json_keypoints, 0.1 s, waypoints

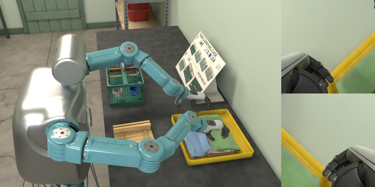R 744 -78 902, 36 2 -93, 93 4 36, 32, tips 15 23 124, 21 71 125, 4 70 125. L 733 126 901, 34 -1 -94, -94 2 -34, 32, tips 15 -23 124, 21 -70 125, 4 -71 125. Base. Camera 259 -943 1855, 11 79 -60, 99 -15 -1
{"right": {"points": [701.3, -79.7, 1013.9, 719.7, -78.9, 892.4, 768.5, -76.6, 911.1], "thumb": [15.0, 23.1, 124.3], "index": [21.3, 70.5, 125.3], "middle": [4.2, 70.3, 125.0]}, "left": {"points": [692.1, 126.5, 1013.4, 708.8, 126.0, 891.8, 757.8, 125.0, 909.7], "thumb": [15.0, -23.3, 124.2], "index": [21.1, -70.3, 125.2], "middle": [4.3, -70.6, 125.2]}, "base": [0.0, 0.0, 0.000]}

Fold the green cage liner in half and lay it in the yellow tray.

{"right": {"points": [694.0, -85.9, 1058.2, 697.6, -85.9, 935.5, 748.1, -83.6, 948.0], "thumb": [14.9, 22.4, 124.2], "index": [20.9, 71.4, 125.7], "middle": [4.2, 70.2, 125.0]}, "left": {"points": [684.4, 128.8, 1057.2, 688.3, 128.9, 934.5, 738.7, 127.9, 947.0], "thumb": [15.0, -22.6, 124.9], "index": [21.0, -70.1, 125.2], "middle": [4.4, -71.5, 125.7]}, "base": [0.0, -0.6, 0.000]}
